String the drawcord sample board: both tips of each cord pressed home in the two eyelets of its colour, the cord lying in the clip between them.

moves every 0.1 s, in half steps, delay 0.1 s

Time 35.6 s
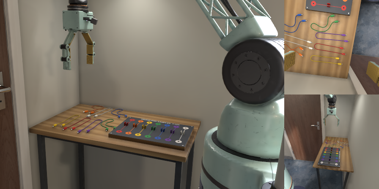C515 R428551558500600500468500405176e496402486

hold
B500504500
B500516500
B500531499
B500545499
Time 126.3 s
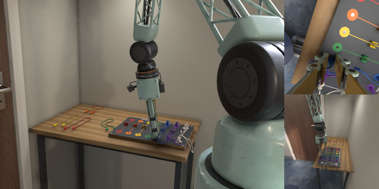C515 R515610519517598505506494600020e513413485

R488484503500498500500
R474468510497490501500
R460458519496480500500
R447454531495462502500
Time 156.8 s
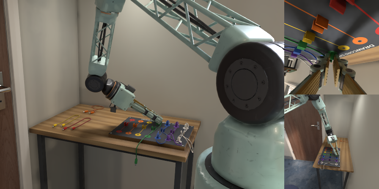C515 R518610560581556517480499598009e479458500

hold
hold
R497500501
R494496499
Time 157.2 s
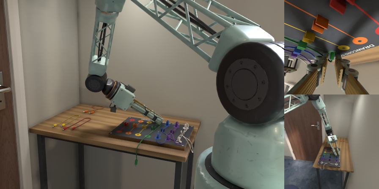C515 R518610560581556517480499598020e479458500

R486488496499498502500
R476472489498496504500
R470460480497492512500
R468452468492486523500
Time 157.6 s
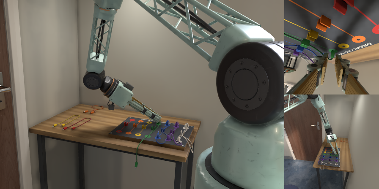C515 R515606559580557518478500598020e478455498

R476452456488480532540
R478460446481474537540
R479468436476468539540
R477476428471466540539
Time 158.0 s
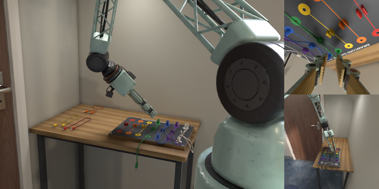C515 R509598549563574525462502592031e484432487

R473486424466464537500
R473494424461462533500
R473500429462464527500
R475502434464466521500
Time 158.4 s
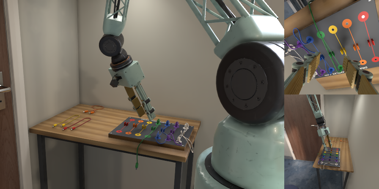C515 R504595536541589522439508579064e496413476

R471510434464466517500
R466516425464462512500
R460524414463460510500
R458536409467462505500
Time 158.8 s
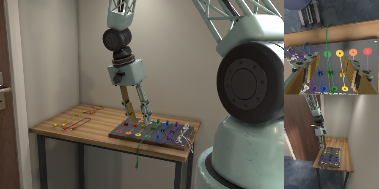C515 R498596522527596510420516557064e500407472

R460542414475468502500
R468546426484478502500
R476542441488488501500
R485532460
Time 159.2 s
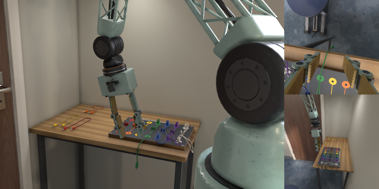C515 R489605503525597501409524533064e492411471

R491522476
R497510488
hold
hold
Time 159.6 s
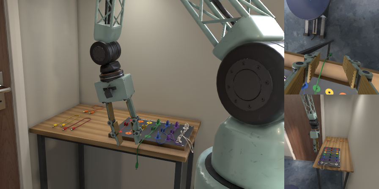C515 R488609499525597499408524532064e487414472

R500500500499500502500
hold
hold
R505516498503500499466
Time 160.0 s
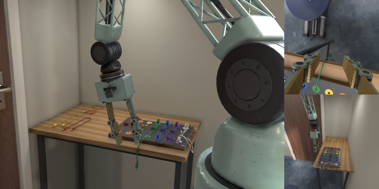C515 R488609498524597498408523532064e488414472

R510532493508500497500
R514546489511502496500
R514550489512502497500
R514554489512500497500
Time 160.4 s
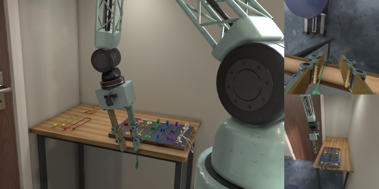C515 R490616497526597503409524534036e484418474

R516566494
R520574500505500498500
R520568509
R517552512502500501492
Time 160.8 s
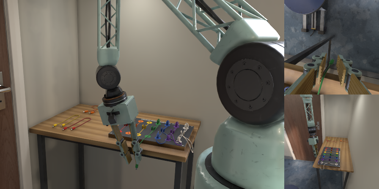C515 R494630496528596507409524535030e478429480

R512528512
R506514511
R501502507
hold
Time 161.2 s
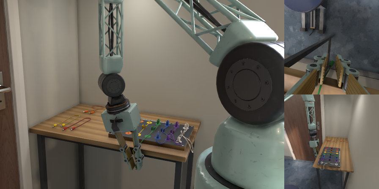C515 R496635498527596507409523535022e477436486

hold
R500500500500500500478
hold
hold
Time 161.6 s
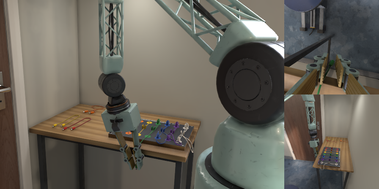C515 R496635499527596507409523535022e478436486

hold
hold
hold
hold
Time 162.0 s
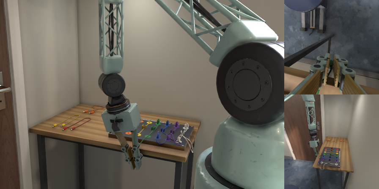C515 R496635499527596507409523535009e478436486

hold
R498494490
R494484480503500499500
R488464464505498498500
R484448449506498496500
R486426439
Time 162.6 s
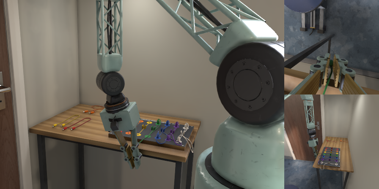C515 R495632495527596509409523535009e476433482

R490416440501500498500
R495420454494500499500
R501432470488500501500
R503440479484500502500
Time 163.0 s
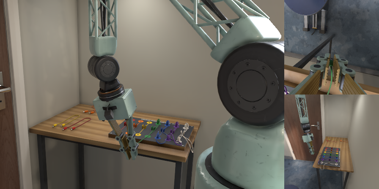C515 R492615484527595513409522534009e475417466

R503444488483502503500
R500446496483502503500
R499448502481502503500
R497460503483500503500
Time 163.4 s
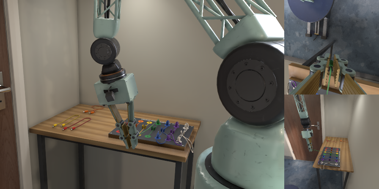C515 R492603481526597504408523532009e486406460

R497478501485500504500
R496514500489500504500
R497546497
R497568497497500501500
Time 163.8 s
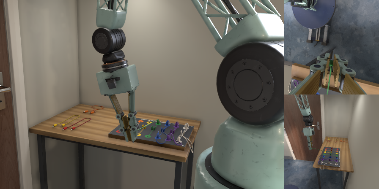C515 R491598481523597494408524530009e492403461

R498568499
R500552504
R502536510
R508512517
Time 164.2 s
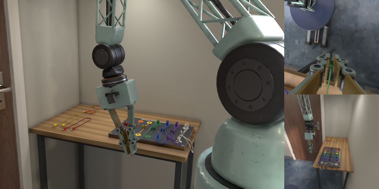C515 R491612481524597493408525530009e485414470

R512494523502502501500
R523472526504512502500
R537456525506524501500
R557440526509538500500
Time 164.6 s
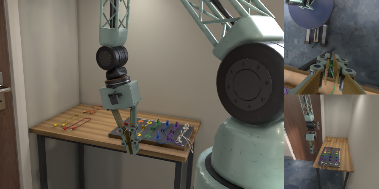C515 R493612485523597493408524531009e489413472

R570432525512548499500
R577428524512554497500
R576432521513558495500
R562458519514562493500
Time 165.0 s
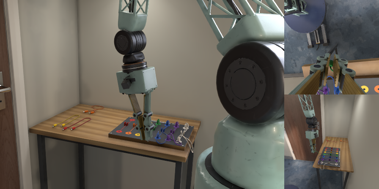C515 R507598490519598494424519562009e506401468

R548492520515566491500
R528524521514568489500
R509540524514566489500
R487542534517558488500
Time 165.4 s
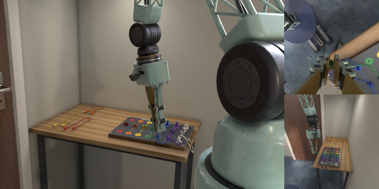C515 R517593494519598494456514589009e515398469

R466532551519548487500
R454520567519536487500
R449512578517524488500
R458508582512516492500
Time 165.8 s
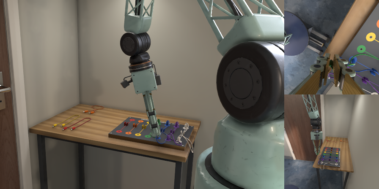C515 R513601504526596496498505600009e507407476

R478506578509508495500
R495506566
R502504545
R501502527
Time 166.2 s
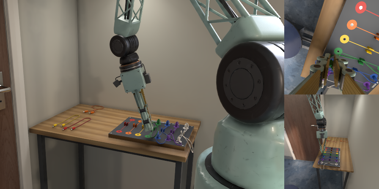C515 R507602518531595498506500600009e503413480

hold
hold
hold
hold
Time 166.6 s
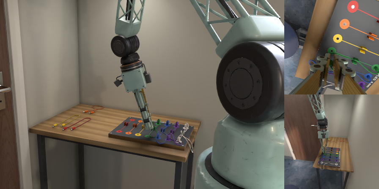C515 R508603523530595499506499600009e504413481

hold
hold
R487514501500502500500
R476526500499502502500
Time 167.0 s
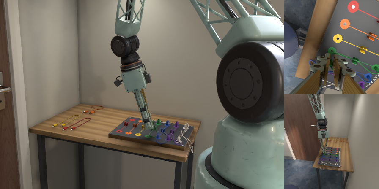C515 R507603523530595500505499600009e504413481

R478530499
R489522500
R498514499
R503510499
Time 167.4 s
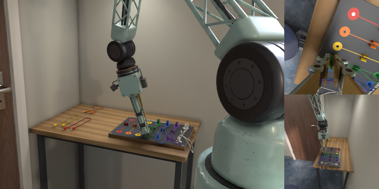C515 R504608523530595499506499600009e500418484

R504506500
R502506501
R500508500
R500512500501500503500
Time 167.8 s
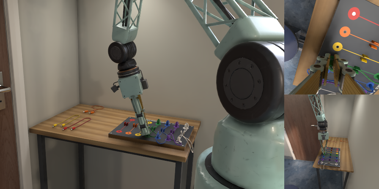C515 R504609523529596499506499600009e500418484

R503514499501500512500
R504516500501500522500
R504514500500500529500
R504510500498502528500
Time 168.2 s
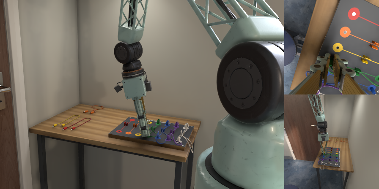C515 R505611523520598501506498600009e504417485

R504510500500502524500
R504512500500500520500
R504512500502500516500
hold
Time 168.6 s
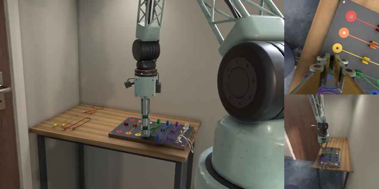C515 R505610523501600501507499600010e516414487

R503514499500500500500
hold
hold
R501506498
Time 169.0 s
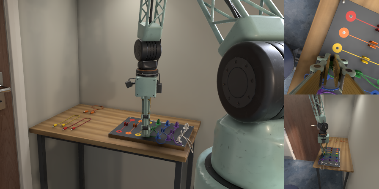C515 R505611523501600501506499600009e517414487

R503500499500500500510
hold
hold
R499500502
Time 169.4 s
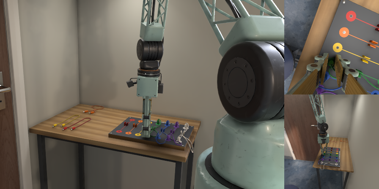C515 R506610523499600501506499600020e518413487

hold
R495492502
R486484502
R471466507498494499500
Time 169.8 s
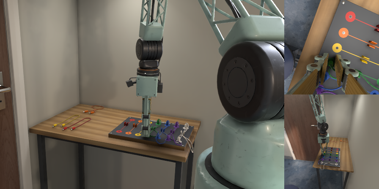C515 R505609523500600501507499600020e518413487

R451454515498486499500
R426452528498476499500
R408462539499464497500
R390480549499454497500
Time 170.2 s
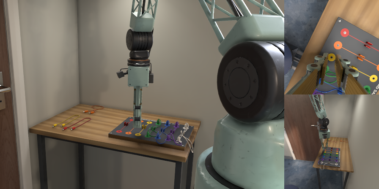C515 R493600527501600501494499600020e514409481

R379494553499448497500
R371504558500444500500
R369510557502442501500
R368512559502442501500
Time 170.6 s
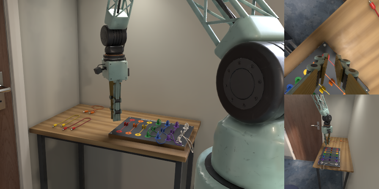C515 R469599538504600500458502591020e500415481

R367512556504442502500
R364512557504442502500
R368512554505444502500
R370514555505446502500
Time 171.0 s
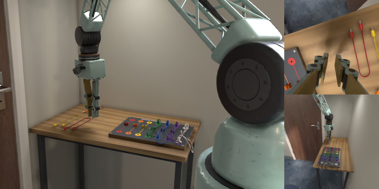C515 R445601548505600501428503570020e485427483

R376518551505450504500
R393522544505460504500
R416528535505472504500
R445524524506484507500
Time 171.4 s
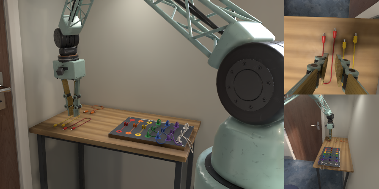C515 R418604559505600503408504539020e471442486

R469518515
R490510507
R499506502503500503500
hold
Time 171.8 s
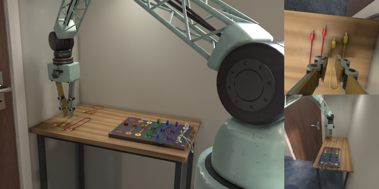C515 R412608562503600505406501534020e467448487

hold
R491516485502498501500
R485530471504496502500
R485536469
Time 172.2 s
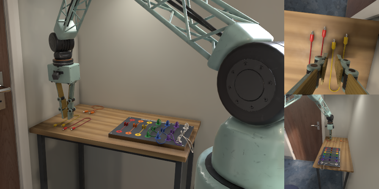C515 R411609560502600506406500533020e467448486

R494528484
R498518495
R499514497
hold
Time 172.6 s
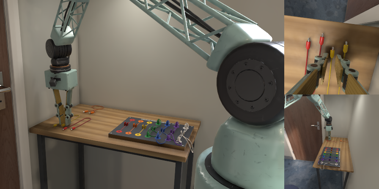C515 R410615557502600507405500532020e465449485

R500502500
R502500501500500500490
hold
R500500500
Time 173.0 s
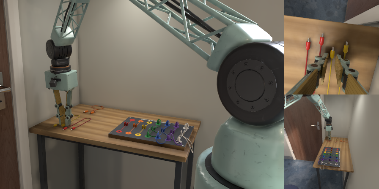C515 R410615557502600507405499532014e464450485

hold
R498500499500500500497
R500500500
hold
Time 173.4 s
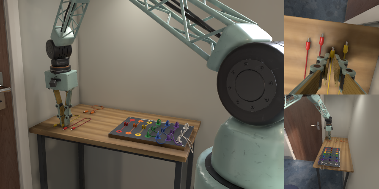C515 R410615557502600507405499532010e464450485

hold
R500492504500500500495
R502482510
R510460531501500498500
R517442556503500497500
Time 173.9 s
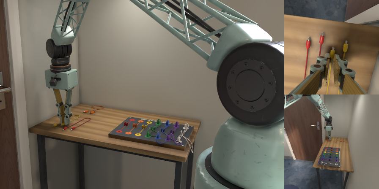C515 R410614558502600507405499532009e465449485

R522422578503500497500
R527410591505500498500
R525402595507500499500
R519400590508500497500
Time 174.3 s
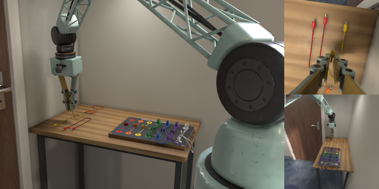C515 R414601569503600509405500532009e471446488

R498400572
R475400546506500496500
R460398502
R455398460
